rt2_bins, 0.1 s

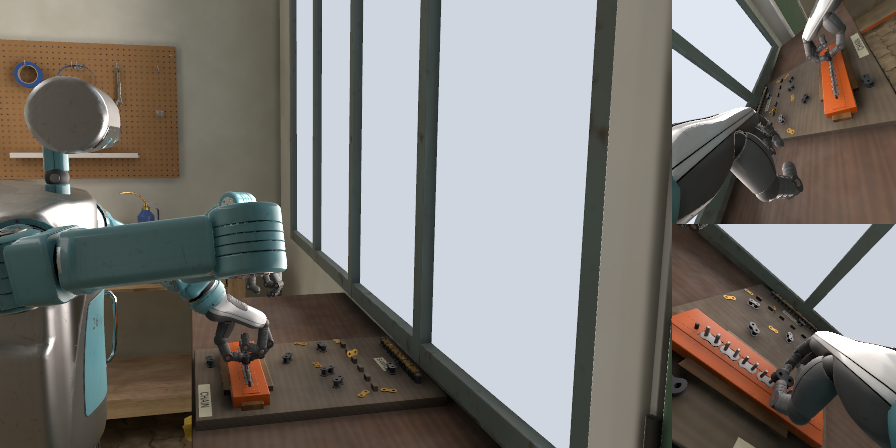R 402 -34 54, 5 8 -100, 100 -3 4, 2, tips 18 34 106, 19 56 108, 6 45 64. L 466 240 102, 0 0 -100, -57 82 0, 15, tips 17 -25 106, 17 -68 108, 6 -43 74. Base. Camera 310 -1067 445, 24 96 -13, 97 -24 1

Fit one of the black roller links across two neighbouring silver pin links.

0 128 128 126 128 128 128 255 128 128 128 128 128 128 128 128 128 128 128 128 128 128 128 214 128 128 128 128 128 128 128 128 128 128 128 128
